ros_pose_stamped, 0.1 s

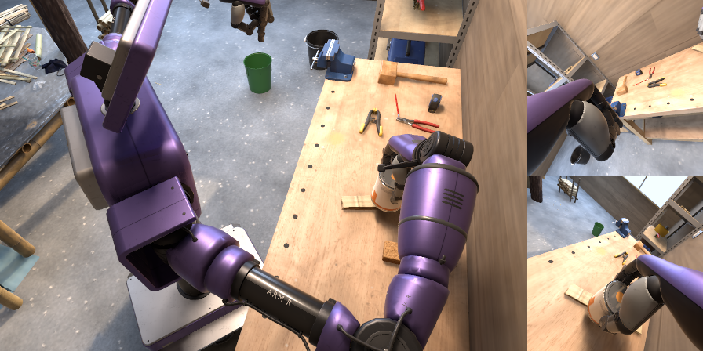R 719 -382 159, -4 1 -100, 52 85 -2, 97, tips 27 20 218, 37 143 219, 7 143 220, -22 136 213, -48 140 191. L 640 360 338, 17 -4 -98, -95 25 -18, 0, tips 36 -76 141, 31 -80 217, 10 -76 130, -18 -71 116, -39 -68 105. Camera 98 -839 1086, 23 58 -78, 89 -46 -8
right_pose: {position: {x: 0.7195, y: -0.3817, z: 0.1594}, orientation: {x: -0.270, y: -0.963, z: 0.002, w: 0.020}}
right_gripper: {position: 0.0973}
right_thumb: {thumb_x: 0.0267, thumb_y: 0.0195, thumb_z: 0.2177}
right_index: {index_x: 0.0372, index_y: 0.1428, index_z: 0.2194}
right_middle: {middle_x: 0.0067, middle_y: 0.1433, middle_z: 0.2197}
right_ring: {ring_x: -0.0215, ring_y: 0.1364, ring_z: 0.2130}
right_little: {little_x: -0.0480, little_y: 0.1400, little_z: 0.1913}
left_pose: {position: {x: 0.6397, y: 0.3599, z: 0.3379}, orientation: {x: -0.609, y: 0.788, z: -0.068, w: 0.056}}
left_gripper: {position: 0.0000}
left_thumb: {thumb_x: 0.0365, thumb_y: -0.0763, thumb_z: 0.1407}
left_index: {index_x: 0.0309, index_y: -0.0801, index_z: 0.2167}
left_middle: {middle_x: 0.0105, middle_y: -0.0761, middle_z: 0.1299}
left_ring: {ring_x: -0.0176, ring_y: -0.0707, ring_z: 0.1158}
left_little: {little_x: -0.0388, little_y: -0.0677, little_z: 0.1045}

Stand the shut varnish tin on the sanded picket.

right_pose: {position: {x: 0.7583, y: -0.3833, z: 0.1582}, orientation: {x: -0.299, y: -0.954, z: -0.001, w: 0.001}}
right_gripper: {position: 0.0824}
right_thumb: {thumb_x: 0.0277, thumb_y: 0.0483, thumb_z: 0.2147}
right_index: {index_x: 0.0366, index_y: 0.1254, index_z: 0.2175}
right_middle: {middle_x: 0.0069, middle_y: 0.1329, middle_z: 0.2182}
right_ring: {ring_x: -0.0215, ring_y: 0.1363, ring_z: 0.2129}
right_little: {little_x: -0.0480, little_y: 0.1398, little_z: 0.1913}
left_pose: {position: {x: 0.6398, y: 0.3601, z: 0.3380}, orientation: {x: -0.608, y: 0.789, z: -0.068, w: 0.055}}
left_thumb: {thumb_x: 0.0363, thumb_y: -0.0777, thumb_z: 0.1405}
left_index: {index_x: 0.0304, index_y: -0.0838, index_z: 0.2183}
left_middle: {middle_x: 0.0105, middle_y: -0.0761, middle_z: 0.1298}
left_little: {little_x: -0.0388, little_y: -0.0677, little_z: 0.1044}
